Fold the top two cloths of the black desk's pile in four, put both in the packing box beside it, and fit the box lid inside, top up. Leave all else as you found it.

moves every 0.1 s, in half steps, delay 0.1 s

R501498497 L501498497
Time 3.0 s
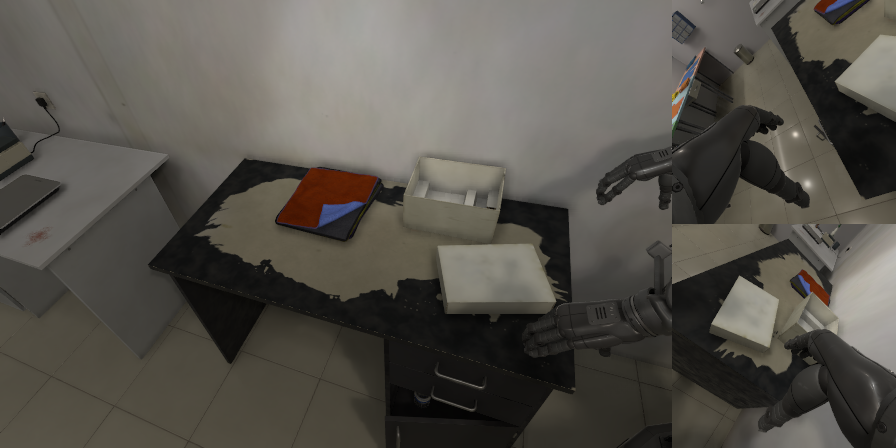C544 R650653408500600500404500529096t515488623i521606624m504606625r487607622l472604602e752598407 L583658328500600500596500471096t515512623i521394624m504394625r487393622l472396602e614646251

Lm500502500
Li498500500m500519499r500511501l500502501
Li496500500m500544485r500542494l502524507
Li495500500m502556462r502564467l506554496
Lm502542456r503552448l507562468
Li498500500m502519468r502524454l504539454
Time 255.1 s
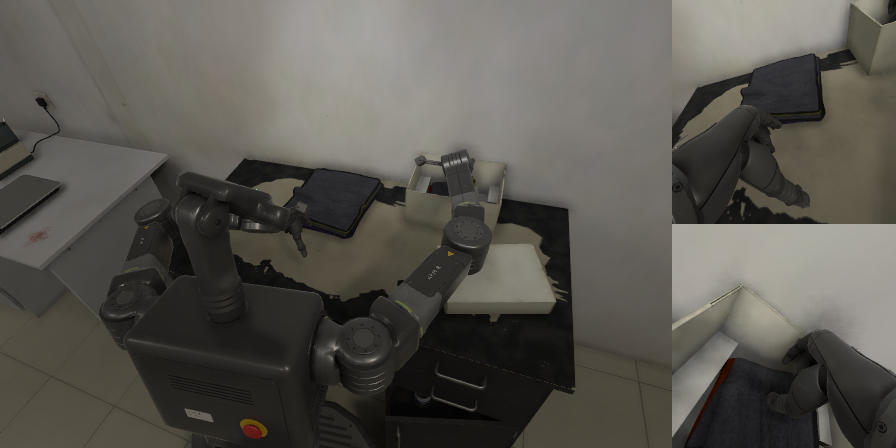C544 R574693491509597521536477591030t515516624i515580625m507544574r490540566l479539559e551650381 L459686429531595498494500400070t515512623i515397625m506457574r490460566l478461560e367656424

R485404458489498504500 L502496499
R484398447488496507500i500494500 L508488498500498500500
R494404441488488511500i501491500 L530472499500494500500
R507414436488476516500i501491500 L558450501500488500500
R522432430489464520500 L587442503500484500500
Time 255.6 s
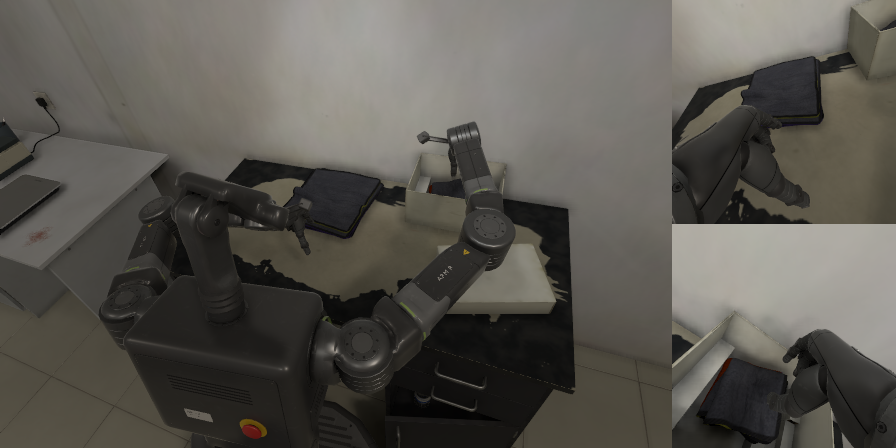C544 R571671480502599513532487594030t515516624i515580625m507544574r490540566l479539559e557639374 L462683430531595499497500400070t515512623i515397625m506457574r490460566l478461560e370655424

R533454424489454525500 L610450504500480500500e634448509
R538474421490450527500 L624470503500478500500e634422497
R538486421490450527500 L628484506502476499500e635422483
R532494427492454526500 L614494506502480499500e621452475
R520498442495466519500 L588502505502486499500e596480475
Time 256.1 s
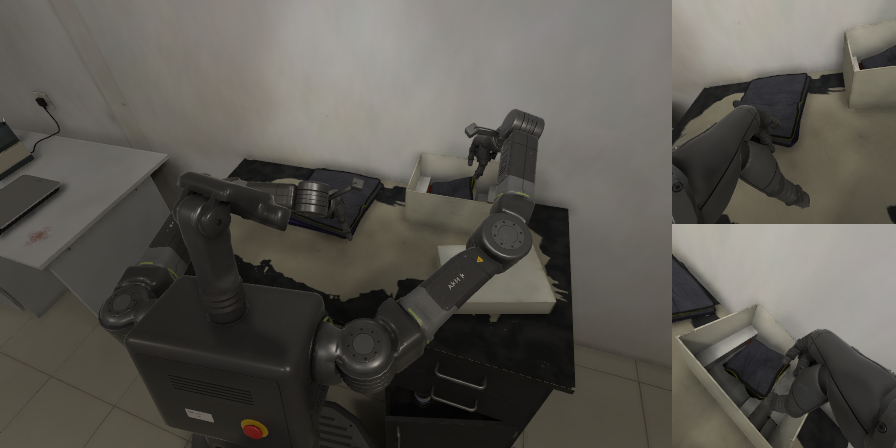C544 R578664464482598502500498600029t515516624i515577625m507544574r490540566l479539559e561636369 L488675431530595503512500401070t515512623i515397625m506457574r490460566l478461560e400641426

R512504456497478511500 L562506504502490499500e568482477
R510504465497484506500 L549506502501492497500e554476478
R508502466497486506500e445466550 L547504501501494497500e548470475
R505506469e468486529 L542508501e544476480
R501508474497496502500e508506493 L531508501e532488484
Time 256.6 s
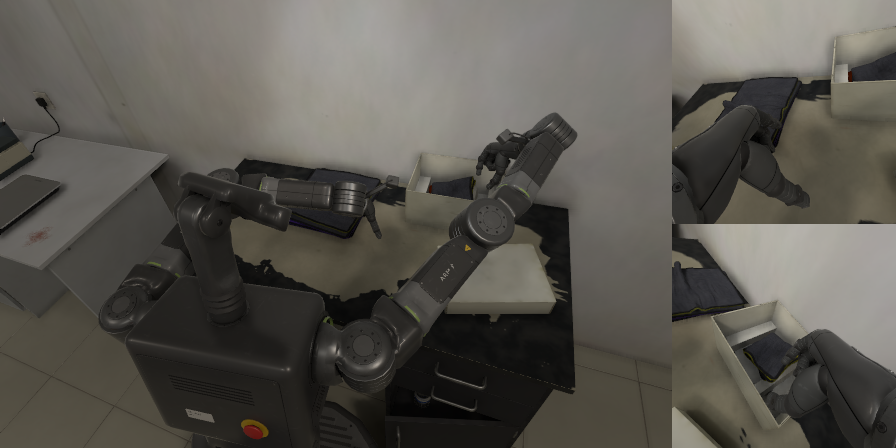C544 R583664452470595494479499598029t515516624i515577625m507544574r490540566l479539559e554632376 L506676433530595507522500402070t515512623i515397625m506457574r490460566l478461560e418634420

Re525518479 L516506500500500500500
hold
hold
hold
hold
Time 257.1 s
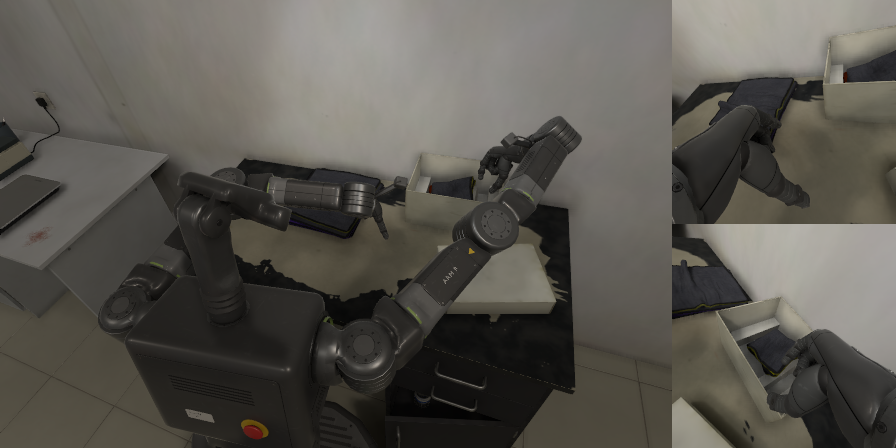C544 R584665450470595493478501598029t515516624i515577625m507544574r490540566l479539559e556633374 L509678433530595507522500402070t515512623i515397624m506457574r490460566l478461560e422633418

hold
hold
L498496497
L498496497
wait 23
B498499492
B495497477
